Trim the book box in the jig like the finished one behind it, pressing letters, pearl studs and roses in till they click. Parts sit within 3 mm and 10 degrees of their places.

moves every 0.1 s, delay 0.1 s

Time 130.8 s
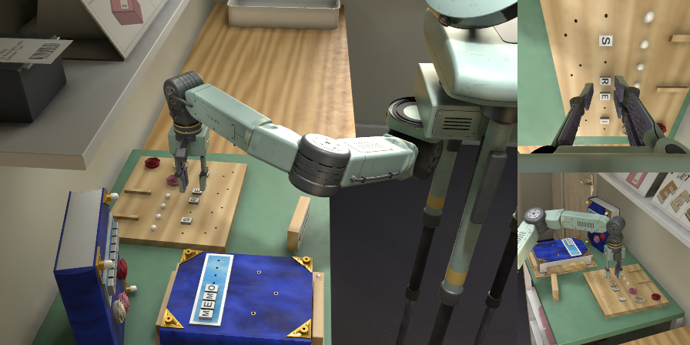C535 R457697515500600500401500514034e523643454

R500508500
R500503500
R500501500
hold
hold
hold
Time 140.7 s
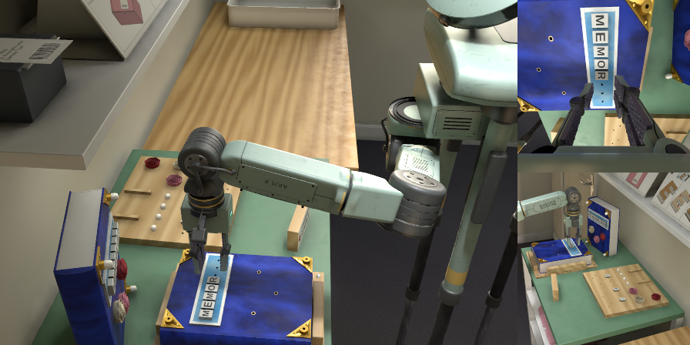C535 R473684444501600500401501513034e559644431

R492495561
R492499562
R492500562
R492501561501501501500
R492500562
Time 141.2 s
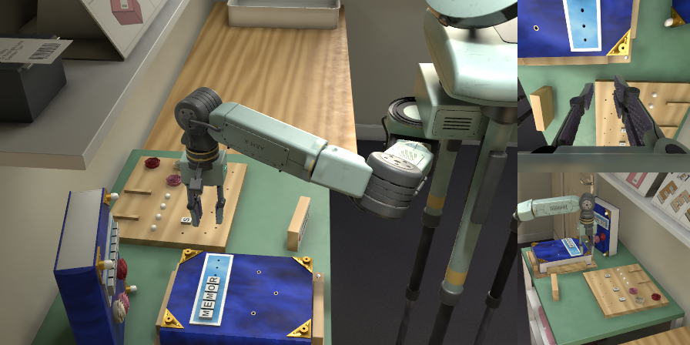C535 R469683476500600500401500513034e548639438

R492500560e470496518
R492500562
R492501560
R493500561
R493500560
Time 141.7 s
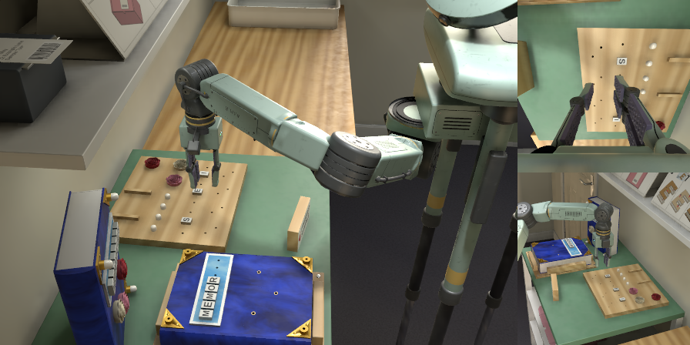C535 R465683508500600500401500513034e532635450

R492501562e465500533
R492507559500501500500e462514532
R493516557e464518532
R494526544
R496532532
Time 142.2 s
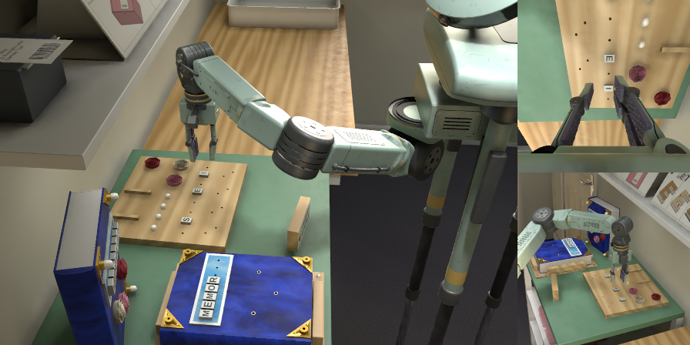C535 R461689538501600499401501515034e514640467

R498530517
R499523506
R500514501
R500508500
R500503500
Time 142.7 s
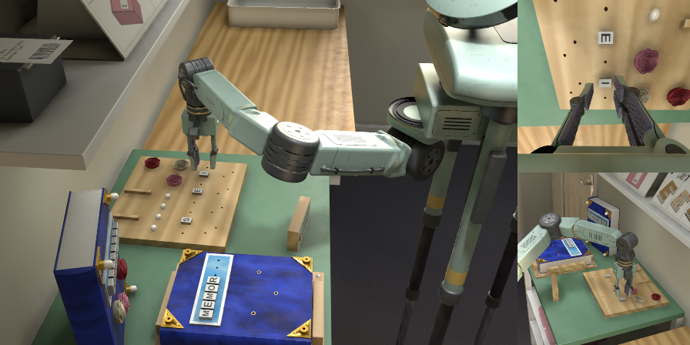C535 R461700543500600500401501514034e511644469

hold
R500501500
hold
R500500500
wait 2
R499506500
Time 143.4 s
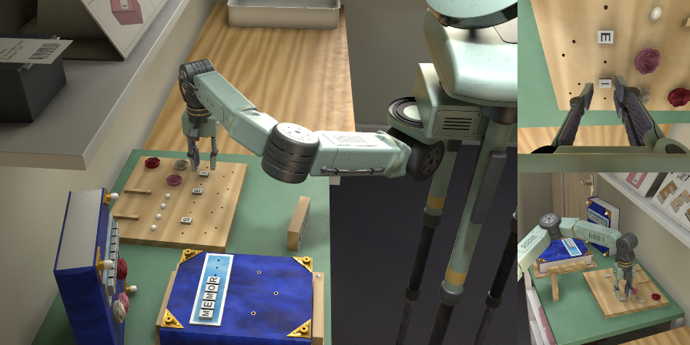C535 R461701543500600500401500515034e511644469

R498513499
R498514499
R499511500
R500506501
R500503500
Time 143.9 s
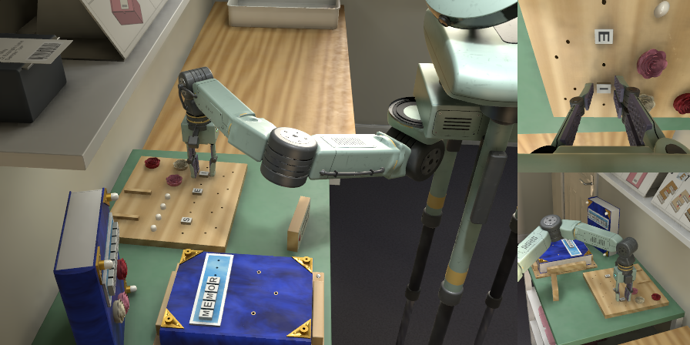C535 R460706543500600500401501515034e511647468

hold
hold
R500500500501500500466
hold
R500500500500500500500
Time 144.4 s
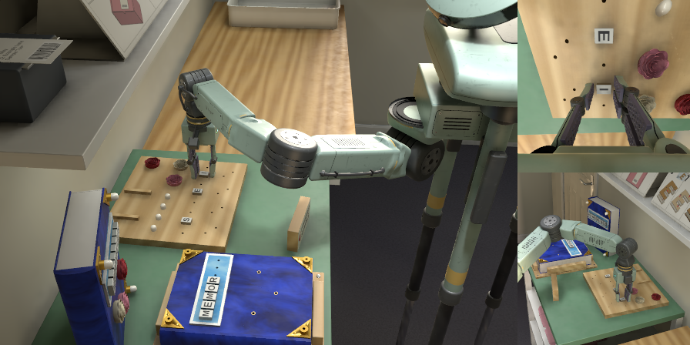C535 R460706543500600501401500515027e511647468

hold
hold
hold
hold
hold
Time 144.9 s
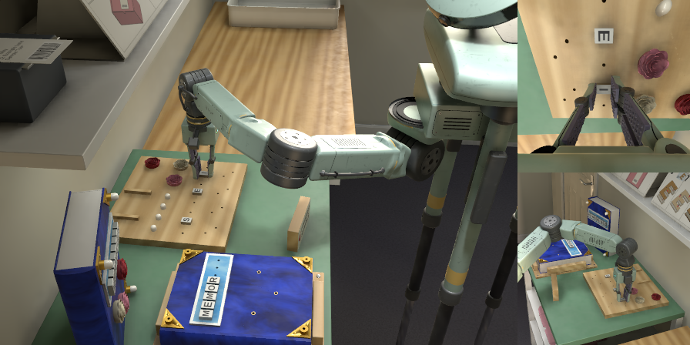C535 R460706543500600500401500515023e511647468

R500489500
R500476499
R501461496
R502453490
R503453476e515483489
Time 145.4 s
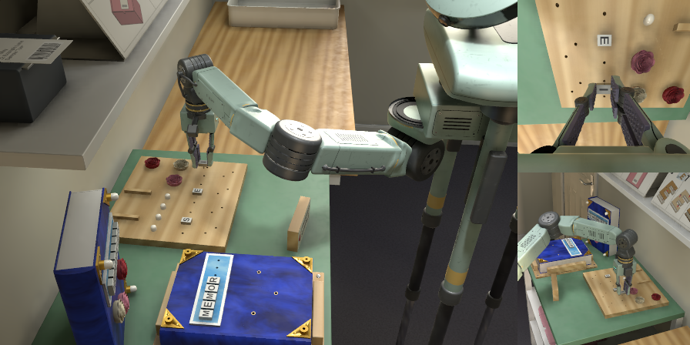C535 R460692541500600500401500514023e513640468

R505461460e521489478
R507476447e527495469
R508488440e530500465
R509496439e531505465
R509499438499501500500
